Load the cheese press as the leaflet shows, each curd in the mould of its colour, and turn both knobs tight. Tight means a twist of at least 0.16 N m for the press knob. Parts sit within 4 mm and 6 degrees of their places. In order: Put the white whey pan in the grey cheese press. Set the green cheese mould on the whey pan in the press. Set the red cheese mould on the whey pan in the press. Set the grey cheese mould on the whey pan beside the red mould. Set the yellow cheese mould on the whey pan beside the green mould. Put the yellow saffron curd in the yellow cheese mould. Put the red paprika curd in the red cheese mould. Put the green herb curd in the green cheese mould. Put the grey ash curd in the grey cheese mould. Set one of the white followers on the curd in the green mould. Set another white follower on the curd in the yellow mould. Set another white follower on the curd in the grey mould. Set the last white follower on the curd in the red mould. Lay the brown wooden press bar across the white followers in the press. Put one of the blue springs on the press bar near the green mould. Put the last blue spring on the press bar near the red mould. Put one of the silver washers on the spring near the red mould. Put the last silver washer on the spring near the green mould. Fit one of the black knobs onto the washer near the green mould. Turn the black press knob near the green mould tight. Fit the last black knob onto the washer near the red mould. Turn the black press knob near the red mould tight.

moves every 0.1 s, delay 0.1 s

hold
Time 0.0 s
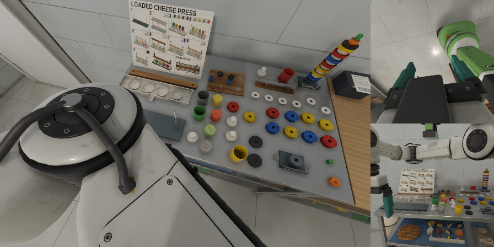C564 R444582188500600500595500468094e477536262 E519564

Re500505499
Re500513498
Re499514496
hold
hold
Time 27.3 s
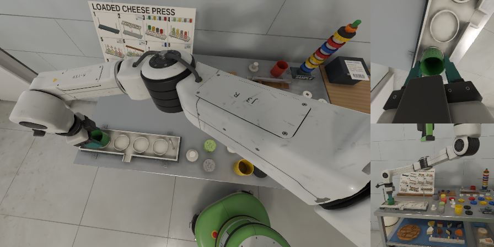C568 R413631287500600500540500409061e494554294 E476569

hold
hold
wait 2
R500491500
R502482500
R510478505e512495514
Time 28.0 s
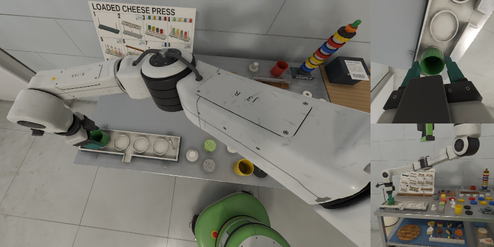C568 R413629287500600500540500408066e494553294 E476569

R522482510500500499510
R537487517
R547491521
R553496524
R554498524
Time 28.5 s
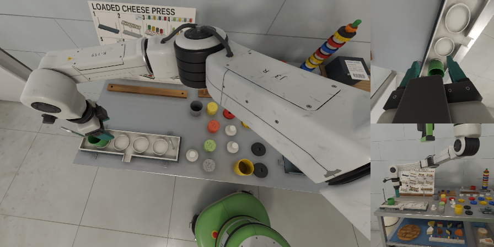C568 R430621294500600500540500408075e508551306 E476569

R555499524
R555499524
R555499524e556503515
R554499524
R554499524
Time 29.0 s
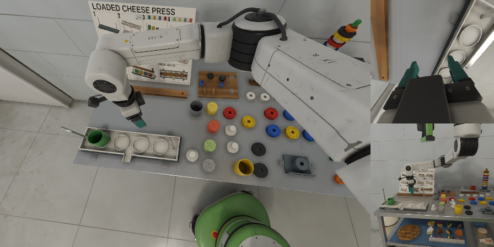C568 R458621307500600500540500408076e536552318 E476569

R554499524
R553498525
R553499525
R554499524e553499494
R554499523
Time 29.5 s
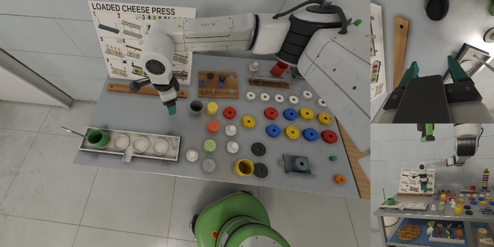C568 R486620320500600500540500408076e565550320 E476569

R554498524
R554498525
R554499524
R553499524
R553499524e539495482
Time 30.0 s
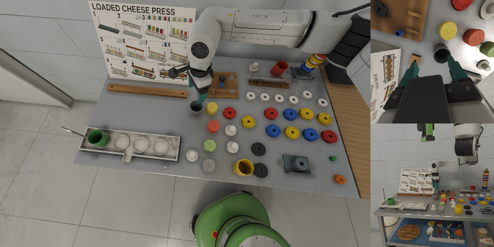C568 R514620332500600500540500409076e591548314 E476569

R554498525
R554498524
R554499524
R553499524
R553499525
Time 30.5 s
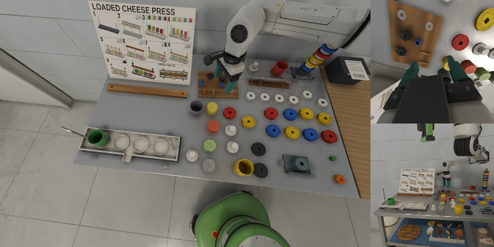C568 R545619346500600500540500409076e613543302 E476569

R553498524e521499482
R554499524e518499484
R554499524e515498486
R554499524
R553498524
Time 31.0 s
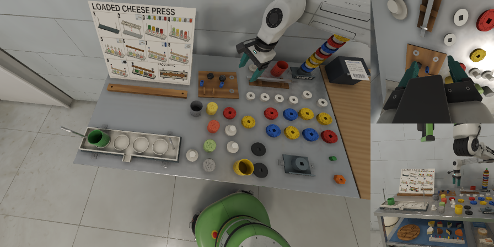C568 R570619358500600500540500409076e620542296 E476569

R553498524
R553498524
R554499524
R553500524
R552502524
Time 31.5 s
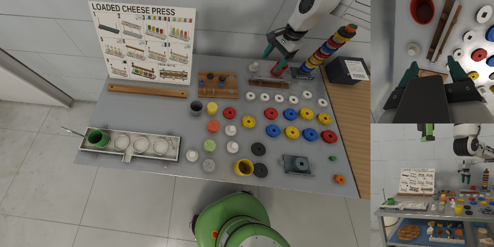C568 R598618370500600500540500408076e623541294 E476569

R550506523
R545510521
R532515515
R518517508
R506511503
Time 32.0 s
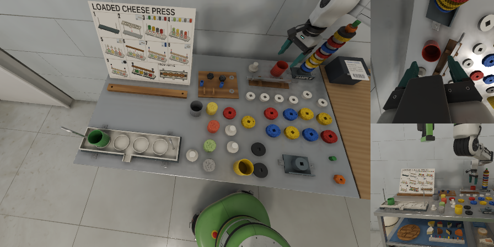C568 R621624380500600500540500408076e614545301 E476569

R501504501
hold
hold
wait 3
R500499501
hold
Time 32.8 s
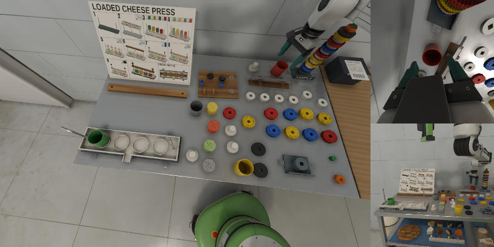C568 R621625381500600500540500408076e613545301 E476569

hold
hold
R500505500
R500511500
R500518499
R500521499
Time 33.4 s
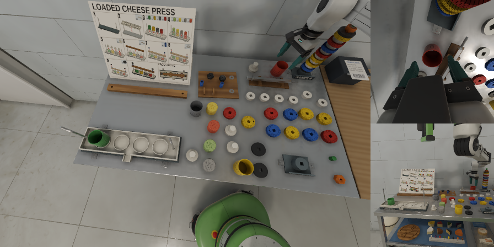C568 R621627381500600500540500408076e612546302 E476569

R500519500
R500514500500500500476
R500508500
R500505500
hold
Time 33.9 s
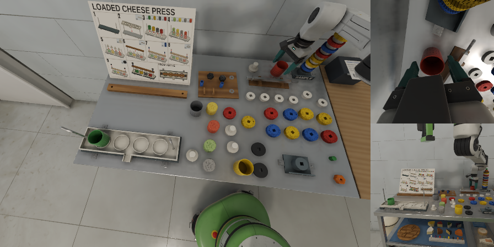C568 R621636381500600500540500408076e607551304 E476569

R500500500
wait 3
R500499500500500500494
hold
hold
R500490500
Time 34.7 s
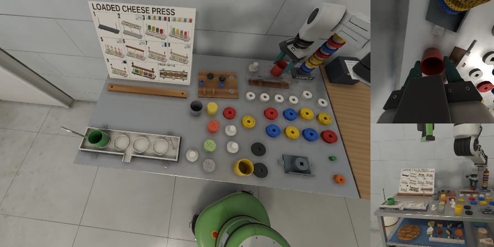C568 R621636381500600500540500408057e607551304 E476569

R499479499
R493465497500502500500
R484458493500503501500
R471460488500504501500
R459471482500504500500
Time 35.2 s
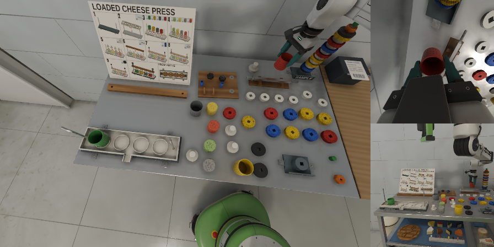C568 R617621379500600500538500407057e615544300 E476569

R450484480499504500500
R446492478499504500500e507497494
R445497478499505501500e503502496
R445499478500505501500
R446500479500505501500
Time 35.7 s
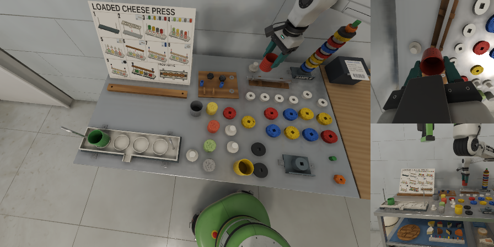C568 R588615368500600500529500404057e622539294 E476569

R446500479500504500500
R446500478499504500500
R446500478499504500500
R446500478500504500500
R446499479500504501500e483506514
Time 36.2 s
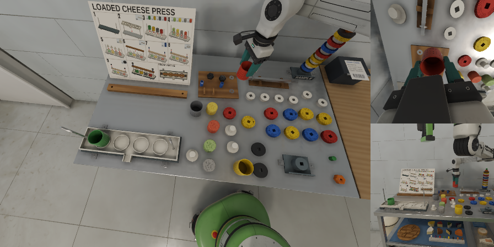C568 R562615358501600500523500403057e619540298 E476569

R446499479500505501500e480507515
R446499479500505500500e475506518
R446499478500504500500
R446500478500504500500
R447500478500504500500
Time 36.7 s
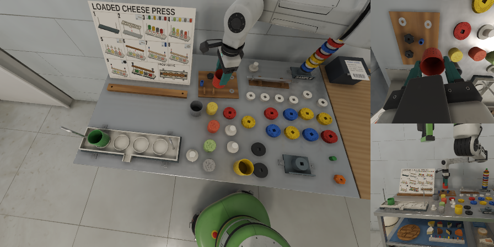C568 R534615346500600500515500401057e607542307 E476569

R447500477500504501500
R448500475500504501500
R449499473500505500500e463509514
R450499471500505500500
R451499469500504500500
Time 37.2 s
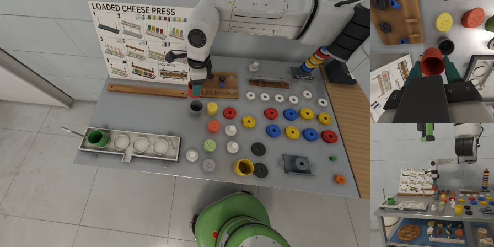C568 R507615334500600500506500400057e589545316 E476569

R454499465500504500500
R457500462500504501500
R462500458500504501500
R468499456500504500500
R478499461500503500500
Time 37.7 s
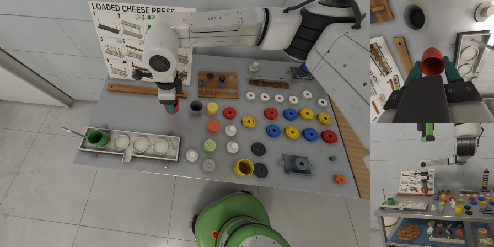C568 R485615314500600500499500400057e569548320 E476569

R486499469500503500500
R492500477e489509498
R494501479499502500500e490508498
R493503469499502500500e486508498
R491506458500503500500e479511496
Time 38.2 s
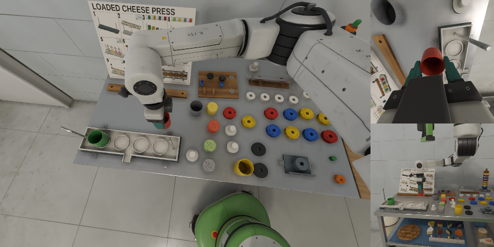C568 R478615299500600500494500400057e559551320 E476569

R490515454500504500500
R491523459500504500500
R494525474
R497521487
R499512496
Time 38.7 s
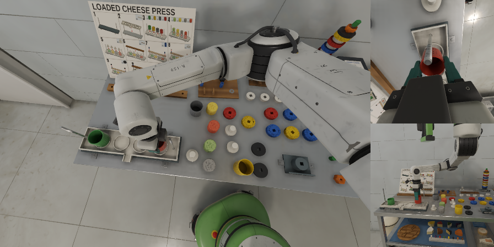C568 R474626280500600500489500401057e548560317 E476569

hold
R500500500
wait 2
R501501500
R501503500
R501505500
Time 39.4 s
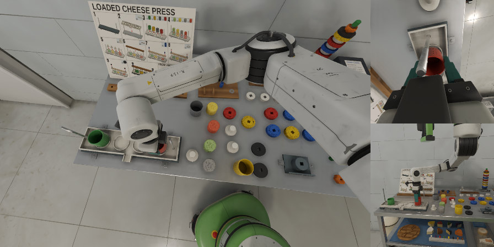C568 R474627280500600500489500401057e548561316 E476569

R500505500
R500505500
R500505500
R500506500500501500510
R500504500
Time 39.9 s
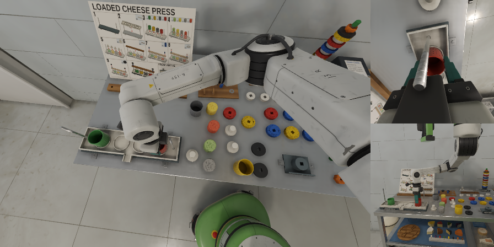C568 R474630280500600500489500401057e548562316 E476569

hold
hold
hold
hold
R500491500
R500481500
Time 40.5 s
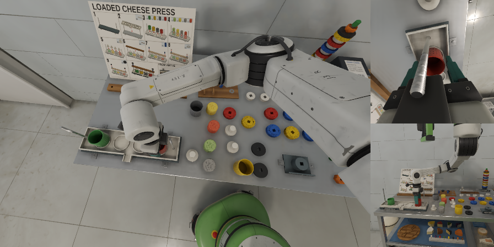C568 R474631280500600500489500401067e548563315 E476569

R500468500
R500460499
R500463500
R500474500e498490504
R500487500e499497501
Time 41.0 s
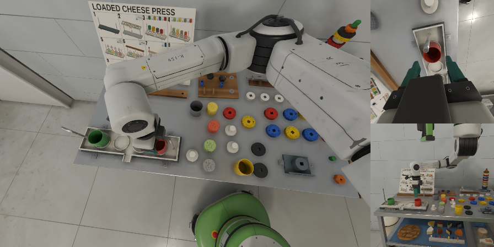C568 R474614280500600500489500401067e547555319 E476569

hold
hold
hold
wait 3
B497504500
B491510500
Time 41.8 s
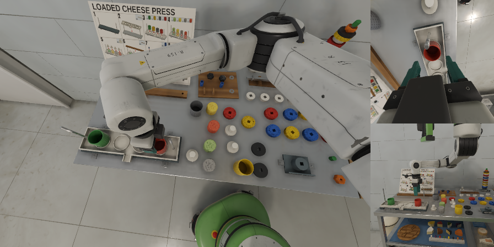C568 R474612280500600500489500401067e547554319 E476569

B485517500
B479523500
B475528500
B472533500
B469535500
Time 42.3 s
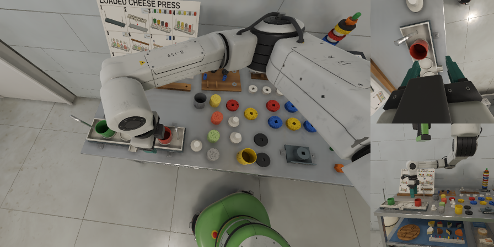C568 R472612278500600500489500401067e545554317 E476569

B468536500
B468536500
R500500500 B470535500
B473531500
B476526500
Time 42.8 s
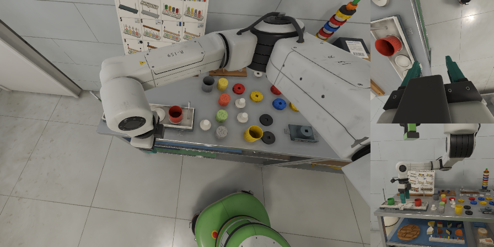C569 R473618273500600500488500401067e546560312 E476569

B481521500
B487515500
B494508500
hold
hold
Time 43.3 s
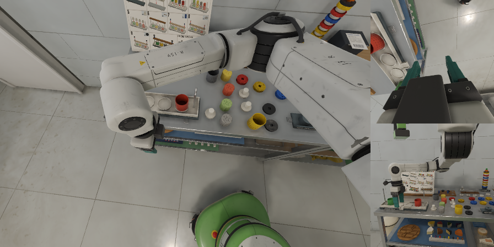C569 R474616280500600500488500401067e547557319 E476569

hold
R500500501
R501500509500499500500
R501501519500497500509
R502502533500494500500
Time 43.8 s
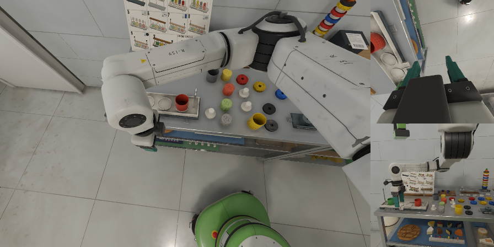C569 R474616283500600500489500401067e548557319 E476569

R502504545500491500500
R504504553500490500500
R505504554500489500500
R507504555500489500500
R510504554500489500500e516496501
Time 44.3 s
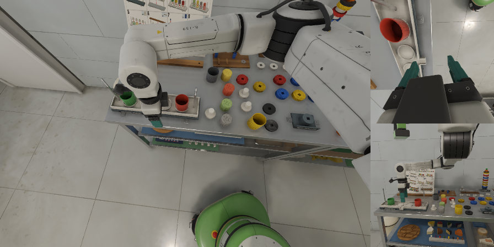C569 R476618308500600499506499400076e556552321 E476569

R513503554501490501500
R516503553501490501500
R519503551500489500500
R523503549500489500500
R528502547501489500500
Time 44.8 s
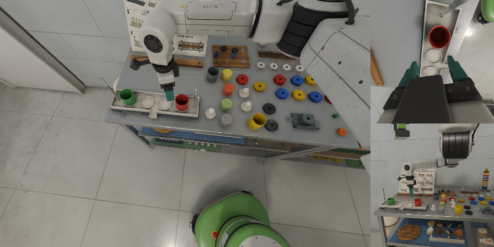C569 R484620335500600499525499403076e564549321 E476569

R533502544501489500500
R539502539500489500500
R543501535500490500500
R546500530500490500500
R548500526500489500500
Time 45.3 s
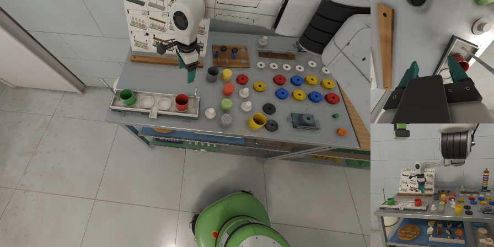C569 R504621356500600500543500410076e575547320 E476569

R549501524500489500500e529501491
R549503524501490500500
R546508522501490500500
R542512520500491500500
R528515513500494500500
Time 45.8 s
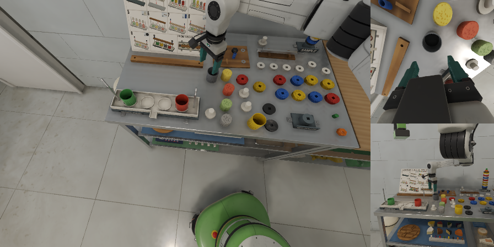C569 R529623369500600500559500419076e589547316 E476569

R515516507
R505510502
R502503501
hold
hold
R500504500
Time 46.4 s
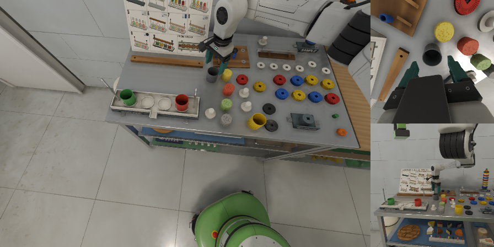C569 R535629371500600500562500421076e592550314 E476569

R500510500
R500518500
R500521500500499500500
R500519500
R500514500500500500477
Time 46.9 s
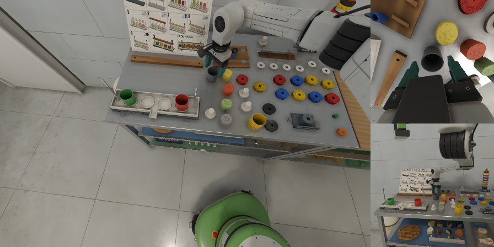C569 R535636371500600500562500422076e590553314 E476569

R500508500
R500504500
hold
hold
hold
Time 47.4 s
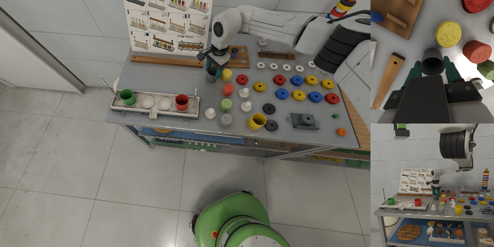C569 R535639372500600500562500422057e588556314 E476569

hold
R500500500500500500494
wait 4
R501500499
hold
hold
hold
R500492500
R498481500
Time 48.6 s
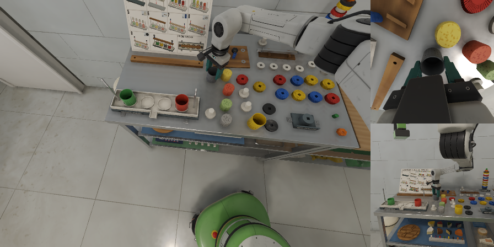C569 R535639371500600500562500422057e589556314 E476569

R491467498500501500500
R482461496500503500500
R469467493500504499500
R459479491500504500500
R462490491500504500500
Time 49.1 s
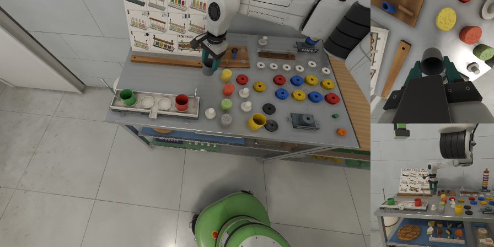C569 R526624370500600500559500419057e588548316 E476569

R473495494e483502505
R480499495500502500500
R479500494500502500500
R470500489500503500500
R459500482500504500500
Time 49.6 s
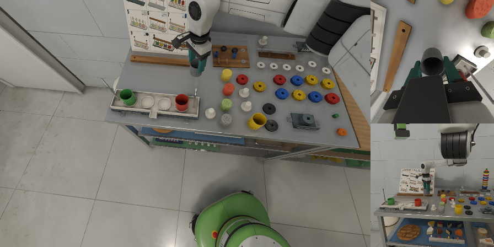C569 R511622366501600500555500416057e579547319 E476569

R454500474500505500500
R456499469500505500500
R464499466500505501500
R471500467500504501500
R482500476
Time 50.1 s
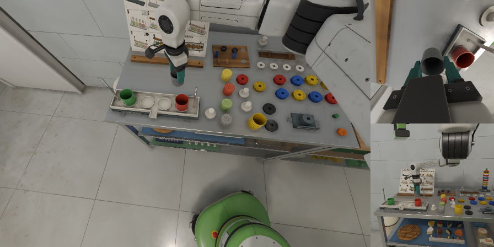C569 R490622352500600500547500412057e566548322 E476569

R489500484499502500500
R489500482499503500500
R484502474500503500500
R479508467500503500500e486510498
R478514466500504500500
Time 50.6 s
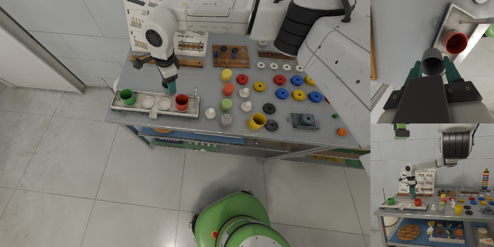C569 R482623340500600500543500410057e562549322 E476569

R484517474
R492517486
R498511495
hold
hold
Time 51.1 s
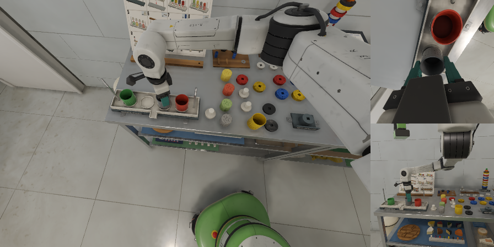C569 R476631330500600500540500408057e557555320 E476569

hold
hold
hold
R500499501
hold
R500499500
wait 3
R500501500
R500503500
